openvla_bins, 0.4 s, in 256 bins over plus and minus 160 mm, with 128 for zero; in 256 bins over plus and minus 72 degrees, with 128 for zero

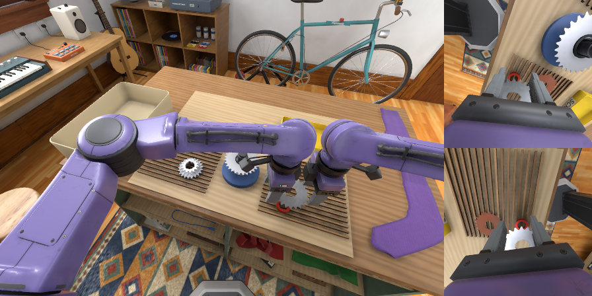R 249 121 537, 2 64 77, -7 77 -64, 51. L 137 115 542, -3 64 77, 7 -77 64, 51. Base. Head 0 50. Camera 1432, 0 -64 -76

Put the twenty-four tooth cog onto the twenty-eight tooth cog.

104 100 136 128 128 128 136 103 100 136 128 128 128 135 128 128 128 128 128
